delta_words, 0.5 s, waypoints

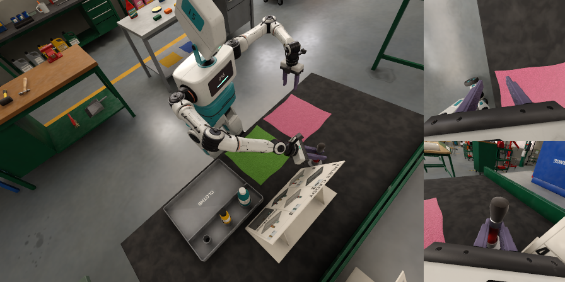R 343 967 539, 85 52 4, 4 0 -100, 24. L 302 962 1060, 2 100 -1, 66 -2 -75, 66. Base. Camera 1044, -17 80 58, 98 21 0

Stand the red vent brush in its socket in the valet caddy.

R left 18 up 88 near 17 cw 4 close 8 L right 0 B500500500
